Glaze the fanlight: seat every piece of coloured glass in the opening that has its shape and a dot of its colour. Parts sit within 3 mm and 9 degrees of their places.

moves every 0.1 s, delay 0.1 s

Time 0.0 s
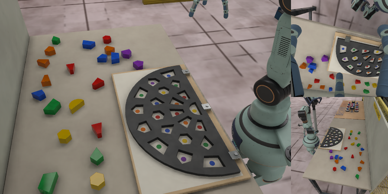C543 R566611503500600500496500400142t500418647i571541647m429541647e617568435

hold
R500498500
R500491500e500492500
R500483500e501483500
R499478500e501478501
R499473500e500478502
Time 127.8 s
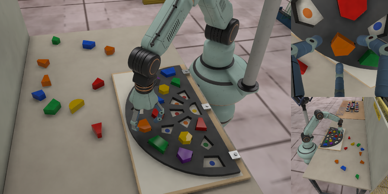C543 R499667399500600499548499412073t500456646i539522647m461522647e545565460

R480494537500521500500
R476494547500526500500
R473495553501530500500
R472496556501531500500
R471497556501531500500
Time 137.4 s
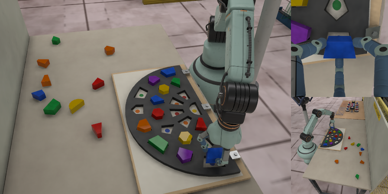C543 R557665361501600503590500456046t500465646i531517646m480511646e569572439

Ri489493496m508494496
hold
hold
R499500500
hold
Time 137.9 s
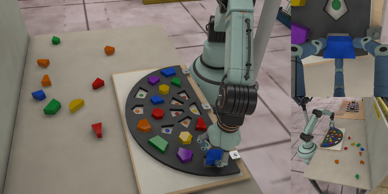C543 R557666361501600503590500456046t500465646i530518646m479511646e569572439

R499500501
hold
hold
hold
R500502499500499501500
R500504498500499502500
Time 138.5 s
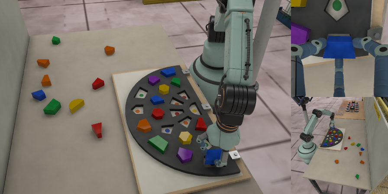C543 R557666362501600503590500456046t500465646i530518646m479511646e569572439

R500505499501499502500
R500505500
R500505500500500500500i490492497m509495497
R500505500
R500507500
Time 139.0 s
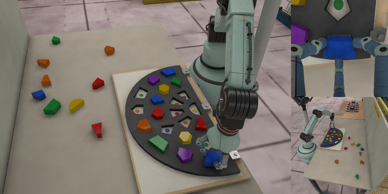C543 R557669361499600503590502457046t500465646i530518646m479511646e569573438

R500509500
R500507500
hold
hold
Rt500505499i495496499m504498499
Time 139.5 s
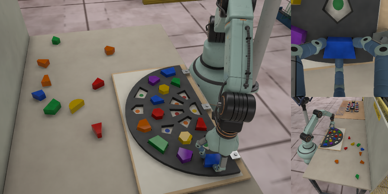C543 R557672361499600503590502457046t500465646i531517646m479511646e569574437

Rt500501500i499500500m501500500
Rt500498500i502501500m498501500
Rt500496500i503502500m496502500
Rt500490500i508504500m486508500
Ri507504500m484510500
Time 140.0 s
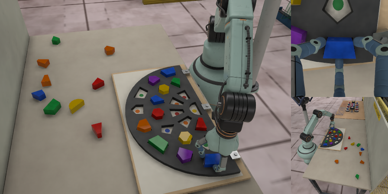C543 R557672361499600503590502457052t500462647i533519647m477513646e569574437

Rt500497500i503502500m488507500
Rm492505500
R500497500m495503500
R500492500
R500487500m500501500
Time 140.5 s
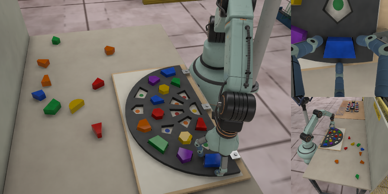C543 R557671361499600503590502457071t500457647i538522647m461522647e569574437

R500485500m502499500
R500488500
R500494500
hold
R500500500
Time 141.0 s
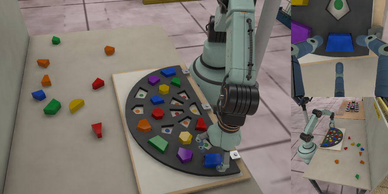C543 R557666361499600503590502457070t500457647i538522647m463521647e570572439

hold
hold
hold
R501500500
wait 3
R493498503500504501500t500512500i490494500m510494500
R485496506499508502500
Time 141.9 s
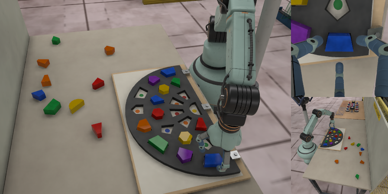C543 R557666361499600503590503456070t500457647i537522647m463521647e570572439

R473495511498514503500t500512500i489494500m510494500
R462496516497521505500t500503499i496498499m504498499
R452496520496526506500t500506498i492495497m508495497
R447497522495529506500t500502499i498499499m502499499
R444497524494531506500t500505499i495497499m505497499
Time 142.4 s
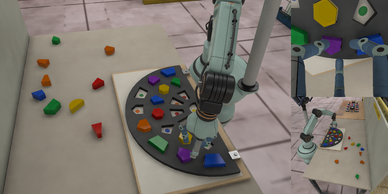C543 R537663369492600499568505427040t500472645i524514645m476514645e564568445

R443498524493532506500t500497501i503502501m497502501
R443498523492531506500t500501500i498499500m502499500
R444499523492530506500t500498501i502501501m498501501
R444500524491531505500m499501501
R443500523490531505500
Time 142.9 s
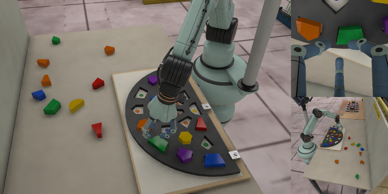C543 R506663382480598494514497401039t500472646i524514646m476514646e555564454

R443499523489530505500
R444500523489529504500
R444500524488529504500
R443501524487530504500
R443501524486530503500
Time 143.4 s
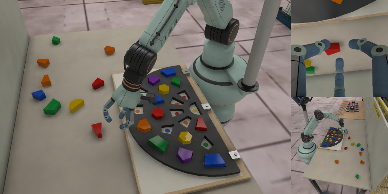C543 R474662394467594488460475412041t500471646i525514646m475514646e545565461

R444502523485529502500
R444502523485528502500
R444502524485528502500
R443502524483528502500
R443502523483527502500
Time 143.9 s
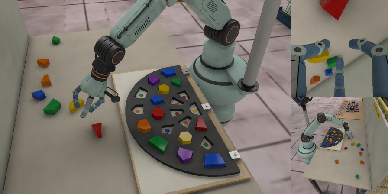C543 R443663407457588482423454456041t500471646i525514646m475514646e532570466

R443503523482527501500
R444504523481526501500
R444503524481526501500
R444503524480525500500
R443505523479525500500
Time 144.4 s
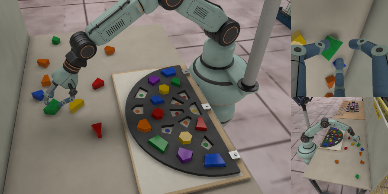C543 R411664420446581477416449516041t500471646i525514646m475514646e518582470

R445506522480524500500
R452506519482520500500
R461506516484516500500
R474505511489511500500
R485504505494506501500
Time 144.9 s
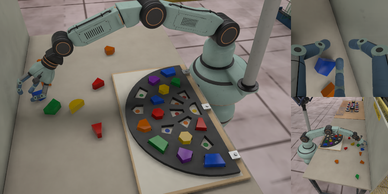C543 R385667430438574473430464561041t500471646i525514646m475514646e504602476

R494503502497503501500
hold
hold
R500499499
hold
Rt500505500i496498500m504497500
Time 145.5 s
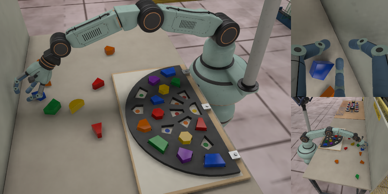C543 R382668431437572473433466566041t500471646i525514646m475514646e502607476

R498501502t500511500i491495500m510494500
R496501504501499500500t500511500i490495500
R495503507t500505500i496498500m504498500
R495505508500500500500t500503499i495497498m505497498
R496507508t500503500i497498500m503498500
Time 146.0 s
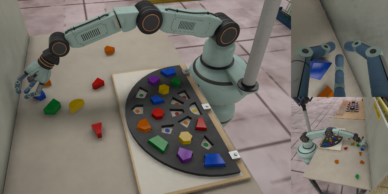C543 R381669433437573473432465565021t500482646i517510646m484509646e502609477

R497508507t500502499i497498499m503498499
R498509504t500505498i494497497m506497497
R499510502t500500501i500500501m501500500
R499509501t500502499i497498499m503498499
R500507501t500504499i495497498m505497498
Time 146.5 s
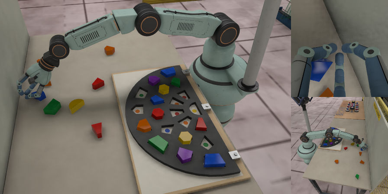C543 R379674436437573473432465565012t500486646i512507645m489507645e500612478

R505504502501500498500t500500501i501500500m499501501
R510501504502500496500t500502500i498499500m501499500
R513499505502500494500t500498501i502501502m498501502
R515499506503500491500t500498501i503502502m497501502
R517499507505500489500i503502502
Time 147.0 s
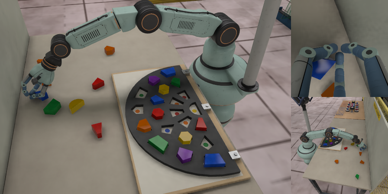C543 R384675438442577475430468564008t500487646i510506645m490506645e501609479

R520500508506500488500m498501501
R521500508505500488500
R521499509505500488500
R521499509505500488500
R521500509505500488500
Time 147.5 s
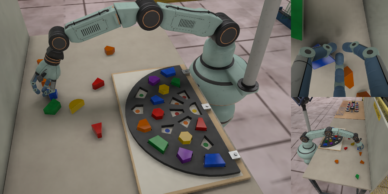C543 R395675443460590483424478561013t500485647i513508647m487507646e502606479

R521500509505500488500
R522501509505500489500
R522501509504500489500
R521500509504500489500
R518500508504500491500
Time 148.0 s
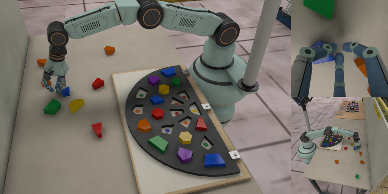C543 R408675448480598491421489560013t500485647i513508647m487507646e502605479

R515501506503500492500
R510501504502500494500
R506500503502500497500
R503493501
R503486501
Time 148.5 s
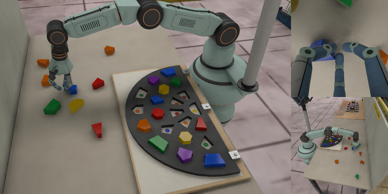C543 R414675451490599496420494560013t500485647i513508647m487507646e502605479

R511481508
R521479516500500499500
R527485519502500494500
R525495518504500490500
R514500510503500492500
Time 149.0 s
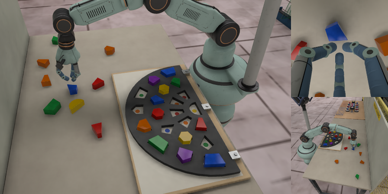C543 R424667458495600498420497559013t500485647i513508647m487507646e508591482

R504500503
hold
hold
R500500500500495500500t500488500i510506500m489506500
R500501498500490500500t500481500i517509500m483510500
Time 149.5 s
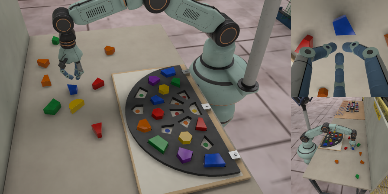C543 R426667459500600500419500559014t500485647i513508647m487507646e508591483

R499502497500482500500
R499502496500474500500
R498502494500468501500
R498503493500464501500t500499500i501501500
R498504493500461500500
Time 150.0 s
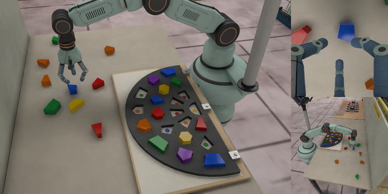C543 R425668457500600500401500517051t500466647i529516647m471517647e507592482

R498504493500461500500
R498503493500461500500
R499503494500461500500
R498504494500461500500
R498503494500462500500
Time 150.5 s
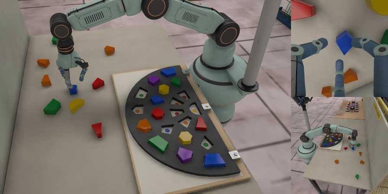C543 R424670454500600500416500446052t500466647i529517647m471517647e506595480

R499503494500467500500
R499503495500473500500
R499502497500481500500
R499501498500489500500
R500500499499495500500
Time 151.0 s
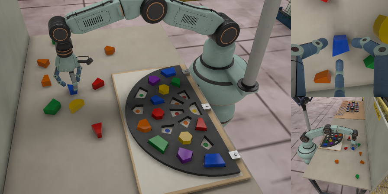C543 R424671451500600500453500412052t500466647i529517647m471517647e505599478

R500500500
hold
hold
R499505499501501501500t500505500i495498500m504498500
R499510499502501501500
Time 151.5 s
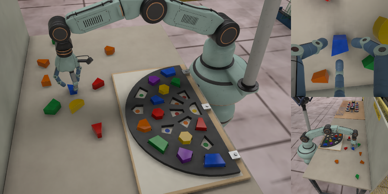C543 R423671451500600499455499411051t500466647i529517647m471517647e505599478

R499510499t500505500i495497500m504498500
R500508500t500505500i496497500m504497500
R500505501t500505500i496497500m504497500
R500502500t500505500i495497500m504497500
R500501500t500505500i498499500m504498500
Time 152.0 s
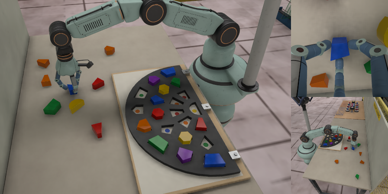C543 R423675451499600501455501411036t500475647i523513647m477513647e505600478

Rt500501499m501500499
Rt500504498i494496498m505497498
Rt500508497i490493495m509495496
R500498500t500510496i488492494m511493495
R500495500
R500489500m510495496
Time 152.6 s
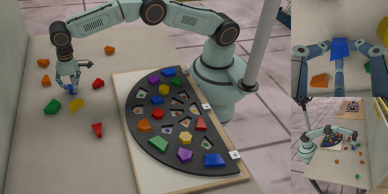C543 R423675451499600501455501411032t500476646i521513646m479512646e505600478

R500484500
R500482500i490492495
R500484500
R500490500
hold
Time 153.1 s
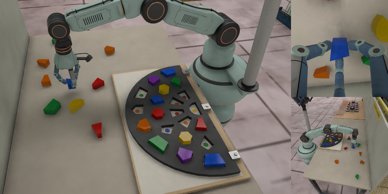C543 R423667451499600501455500411032t500476646i521513646m479512646e505598478

hold
hold
R507497496500504500500
R515494491500508500500
R527492484500514500500
R538493478500520500500
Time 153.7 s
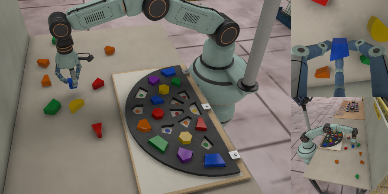C543 R426666449499600501450500414032t500476646i521513646m479512646e508594477

R547492473499525500500
R553493470499528499500
R557494468500530499500
R557495467500531499500
R556496467499531499500i490491495
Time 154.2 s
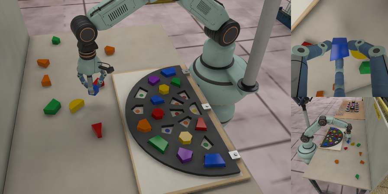C543 R452662434499600501416500446032t500476646i521513646m479512646e525573473

R556497467499530499500
R556498468500530499500
R556498467500531499500
R555499468499531499500
R556500468499530499500
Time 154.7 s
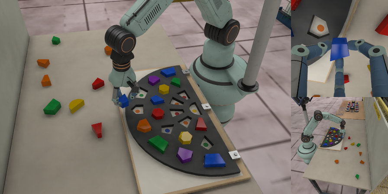C543 R484661416500600500400500502032t500476646i521512646m479512646e541562469

R557502468500530499500
R556503468500530499500
R548503472499527498500
R538504477499521499500
R526505485500515499500
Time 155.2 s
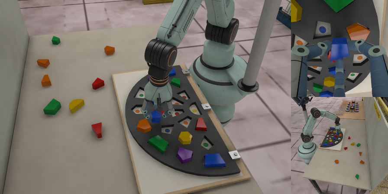C543 R513662400500600499416501553032t500476646i521512646m479512646e553558464

R515505491500509499500
R507507496
R502509499
hold
hold
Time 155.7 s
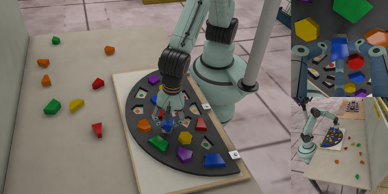C543 R521666395501600499425501566032t500476646i521512646m479512646e555559461

hold
R500504501500501501500i491490495m509494497
R500508501
R500508501500501501500
R500506500
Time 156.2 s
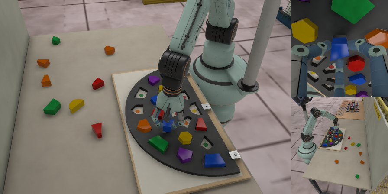C543 R521668395500600499425501566032t500476646i521512646m479512646e555560460

R500508500
R500510500
R500507500
hold
hold
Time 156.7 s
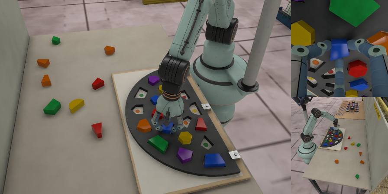C543 R521672395499600499426500567032t500476646i522511646m479512646e554561459

Rt500507497i492494496m506496497
R500501500t500502499i497498499m502498499
Rt500499500i501500500m499501500
Rt500497500i503501500m497502500
Rt500495500i504502500m496503500
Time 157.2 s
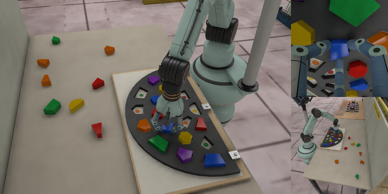C543 R521672395500600499426500567035t500474647i523512647m478512646e554561459

Rt500490500i509506500m491505500
Rt500492500i507505500
hold
Rt500499500
hold
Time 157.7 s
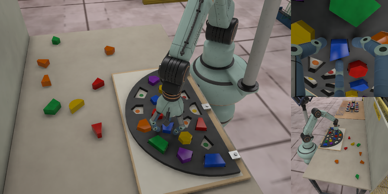C543 R521672395499600499426500567055t500464647i531517647m469518646e554561459

R500499500
R500493500
R499487500
R493487502
R484490506500499500500
R471492510
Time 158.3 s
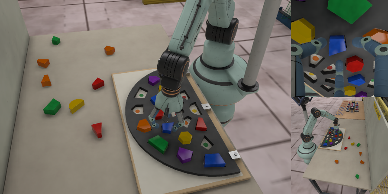C543 R519668396499600499425500567055t500464647i531518647m469518646e555560461

R460493514500499500500
R449494518500498500500
R442494521500498500500
R440496522501498500500
R440497522501497501500
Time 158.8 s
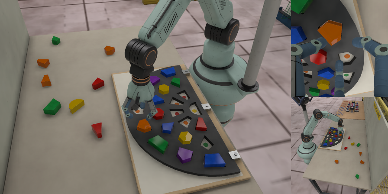C543 R494664405500600499423501564055t500464647i531518647m469518646e546562464

R440499522500497501500
R440501522500498501500
R440503522500498500500
R440504522500498500500
R439506522501498501500
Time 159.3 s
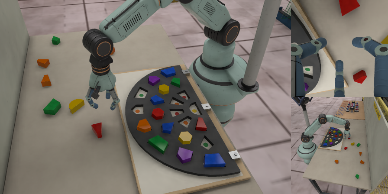C543 R460664417501600499420501561055t500464647i531518647m469518646e529574465

R441509521501498501500
R449511518500498501500
R458511515
R472510510500499501500
R483510505
